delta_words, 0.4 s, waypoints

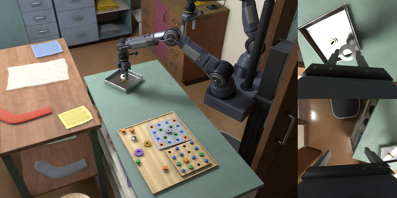R 254 848 1734, 0 100 0, -67 0 -74, 110. L -162 1061 1525, 0 100 1, 45 1 -90, 53. Base. Camera 1157, 0 64 77, 100 1 0

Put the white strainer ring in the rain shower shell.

R right 0 tipaway 0 L left 15 down 10 away 57 close 10 B500500500
